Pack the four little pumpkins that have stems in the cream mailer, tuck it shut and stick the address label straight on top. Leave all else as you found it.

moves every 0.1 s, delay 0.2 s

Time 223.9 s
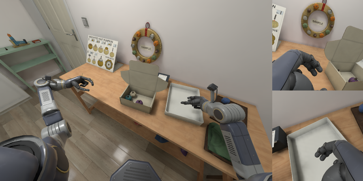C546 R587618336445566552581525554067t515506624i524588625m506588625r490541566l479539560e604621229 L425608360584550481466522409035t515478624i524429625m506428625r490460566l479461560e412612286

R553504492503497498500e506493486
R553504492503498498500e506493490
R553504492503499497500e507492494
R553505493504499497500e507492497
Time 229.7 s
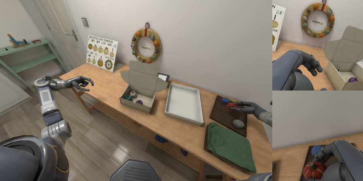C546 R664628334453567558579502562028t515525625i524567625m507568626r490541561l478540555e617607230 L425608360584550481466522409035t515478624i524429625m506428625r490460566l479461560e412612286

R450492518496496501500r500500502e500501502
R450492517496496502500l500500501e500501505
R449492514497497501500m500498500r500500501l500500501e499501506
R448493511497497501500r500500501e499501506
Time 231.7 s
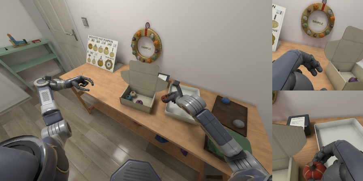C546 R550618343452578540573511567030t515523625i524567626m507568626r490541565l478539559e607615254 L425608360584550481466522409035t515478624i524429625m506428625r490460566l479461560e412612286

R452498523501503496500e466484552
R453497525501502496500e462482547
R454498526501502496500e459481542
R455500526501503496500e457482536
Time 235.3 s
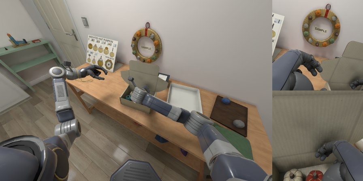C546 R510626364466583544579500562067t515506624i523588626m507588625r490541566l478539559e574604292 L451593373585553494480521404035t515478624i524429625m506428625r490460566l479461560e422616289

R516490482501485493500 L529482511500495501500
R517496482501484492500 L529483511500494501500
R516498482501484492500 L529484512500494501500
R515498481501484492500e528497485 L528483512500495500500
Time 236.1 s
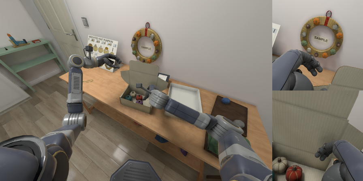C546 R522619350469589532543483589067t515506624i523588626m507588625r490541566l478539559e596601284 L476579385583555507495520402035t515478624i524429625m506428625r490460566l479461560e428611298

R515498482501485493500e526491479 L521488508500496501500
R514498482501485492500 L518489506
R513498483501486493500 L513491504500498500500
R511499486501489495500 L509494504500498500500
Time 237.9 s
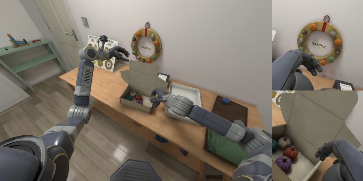C546 R532618338475594524504477597067t515506624i523588626m507588625r490541566l478539559e614594268 L489571391582556514502521402035t515478624i524429625m506428625r490460566l479461560e433605305

B494521484
B490532476
L494499498 B487541469
B486549463
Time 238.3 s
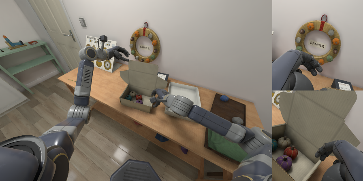C546 R531618338475594523504477597067t515506624i523588626m507588625r490541566l478539559e614594269 L488571391581556513502521402035t515478624i524429625m506428625r490460566l479461560e432605304

B484555457
B483560453
B483562452
B483563452
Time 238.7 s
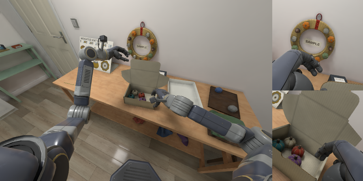C546 R532618338475594524504477597067t515506624i523588626m507588625r490541566l478539559e616594271 L489571391582556514502521402035t515478624i524429625m506428625r490460566l479461560e434605304

B482562452
B483559454
B485553459
B487547464
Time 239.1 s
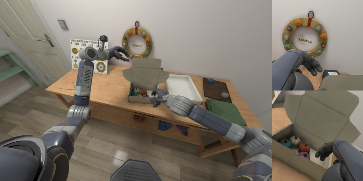C546 R532618338475594524504477597067t515506624i523588626m507588625r490541566l478539559e617594271 L489571391582556514502521402035t515478624i524429625m506428625r490460566l479461560e435605305

B488538470
B491529477
B494518486
B498508494
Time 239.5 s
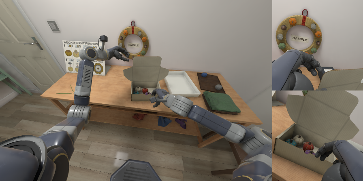C546 R533618338475594524504477597067t515506624i523588626m507588625r490541566l478539559e616594270 L489571391582556513502521402035t515478624i524429625m506428625r490460566l479461560e435605305

hold
hold
hold
hold
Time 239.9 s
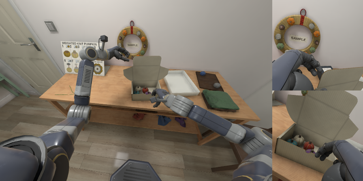C546 R532618338475594524504477597067t515506624i523588626m507588625r490541566l478539559e614594268 L489571391582556513502521402035t515478624i524429625m506428625r490460566l479461560e433605305

hold
hold
hold
hold
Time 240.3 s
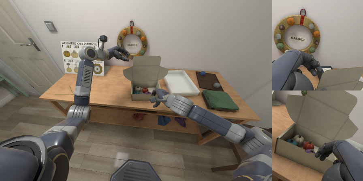C546 R532618338475594524504477597067t515506624i523588626m507588625r490541566l478539559e614594268 L489571391582556514502521402035t515478624i524429625m506428625r490460566l479461560e433605305

R501501507t500508500i500494500m500492500 L502498504t500499500m500501500
R502502516t500512500i500489500m500488500 L504498509499499500500t501492499i499503500m500504499r500500499l500500499
R503504527t500512500i500489500m500488500 L507501514t500497500i500503500m500503500r500500501l500501500
R504505535t500511500i500489500m500488500e495494513 L508505516499499500500t500493499i500503500m500503499r500499500l500500499
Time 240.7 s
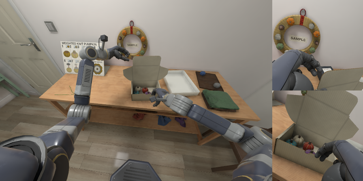C546 R532618341475594524504477597059t515510624i523584626m507584625r490541566l478539559e614594269 L489571392582556513502520402034t515478624i524429625m506429625r490460566l479461560e433604306

R505506540500499500500t500509500i500494500m500495500e494492515 L509508513498499500500t501486497i500507499m500507498r500500498l500500498
R505506539t500502500i500494500m500495500e492494514 L510508510t500501500i500501500m501500500r500500501l500500501
R504510529t500503500i500496500m500497500e492499510 L511508506i500499500r500500501l500500501
R502514518501500500500m500498500e494504505 L512509503500500500500t499509502
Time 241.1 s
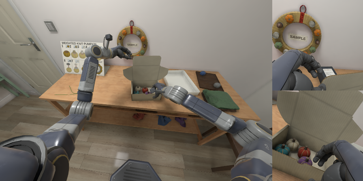C546 R534621356475594523503477597034t515523624i523572626m507571625r490541566l478539559e612592274 L493573399582556513503518402016t516466623i523435625m506435624r490460565l478461558e436601308

R501518508t501509498i500495499m500496499r500500498l501500499e495509500 L512508501
R501519502t500502500i500498500m500499500r500499500l501500500e496511497 L512507501
R500518499t500499500i501500500e497511496 L511507501
R500515499i500502500r500500501l500500501e497509497 L510507500
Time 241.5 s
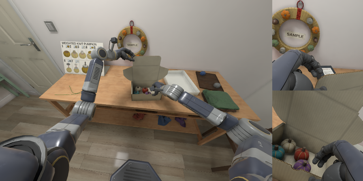C546 R535628364475594523503477597024t515528624i523567625m507567625r490541565l479539559e609593276 L498577400582556513503518402027t515475624i524432625m507432625r490460566l478461559e439602308

R500509499i500501500e498505498 L506503499
R500503499e499501500
hold
hold
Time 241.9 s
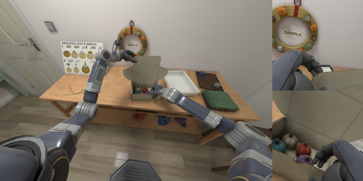C546 R535634364475594523503477597028t515525624i524568625m507568625r490540566l479539559e608597275 L502580401582556513503518402028t515475625i524432625m507432625r490460566l478461559e441603308

Rt500504500i500496500m500496500 Lt500494500i500503501m500503501
Ri500495500m500495500 Lm500504501
Rt500504500i500495500m500495500 Lt500494500i500505500m500505500
Rt500504500i500495500m500495500 Lt500495500i500507500m500506500
Ri500495500m500495500 Lt500495500i500507500m500506500
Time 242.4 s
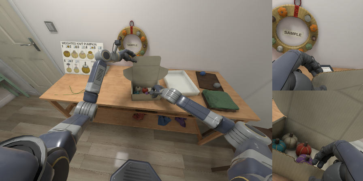C546 R535634364475594523503477597022t515528624i524565626m507565625r490540566l479539560e608597275 L502580401582556513503518402022t515471625i524434626m507434626r490460566l478461559e441603308

Rt500503500i500494500m500495500 Lt500495500i500506500m500506500
Rt500504500i500494500m500495500 Lt500495500i500507500m500506500
Ri500494500m500495500 Lt500495500i500507500m500506500
Rt500504500i500494500m500495500 Lt500495499i500506499m500506499
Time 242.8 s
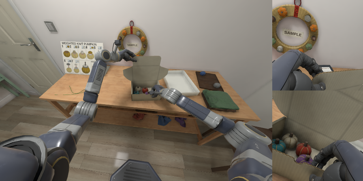C546 R535634364475594523503477597012t515532624i524559626m507559625r490540566l479539560e608597275 L502580401582556513503518402008t515465625i524442626m507441626r490460566l478461559e441603308

Rt500504500i500495500m500495500 Lt500494498i499505498m499503498
Rt500504500 Lt502481492i497511495m499507495r500500498l501500498
Rt500505498i499495498m499497498 Lt504469485i496516493m498512493r500500497
Rt502517493i497489495m499492495r500500497l500500498 Lt504467482i495518491m499514492r500500497l501500497
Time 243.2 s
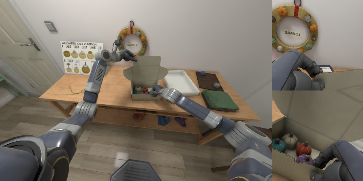C546 R535634364475594523503477597002t515536624i524552626m507553626r490540566l479539560e608597275 L502580401582556513503518402000t515462625i524446626m507448625r490460566l478461559e441603308

Rt503529486i495484492m498486491l501500497 Li494519491r500500497
Rt504532484i495484492m499485491r500500497 Lr500500497l501500498
Rt504532484i494483492r500500497l501501497 Lr500500497l501499498
Ri492484492r500500497 Lr500500497l500500498
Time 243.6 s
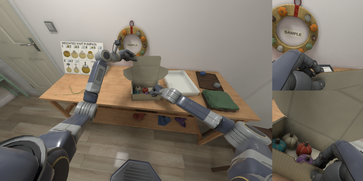C546 R535634364475594523503477597000t515538623i525550625m507551624r490540564l479539558e608597275 L502580401582556513504517402000t516460624i527448626m503450624r490460563l479461556e441603308

Rr500500497l500500498 L500499499l500500498
Rm500485491r500500497l500500498 Lt502468483r500499497l500500498
L500499498501500500500
Rr500501497l500501498 L500499495505500500500
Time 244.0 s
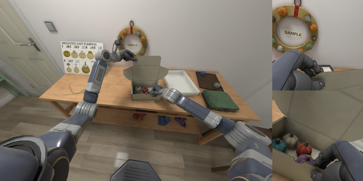C546 R535634364475594523503477597000t515538623i524550625m505551624r490540560l479540555e608597275 L502580401582556513504517402000t516460624i526447626m504449624r490460559l479460554e441603308

L500500493509500501500i492520490r500499498l500499499
L500501491514500501500
Ri494483491r499501499l500501499 L500501490517501501500
L499501489517500500500t501468483m501512493r499499499l500499499
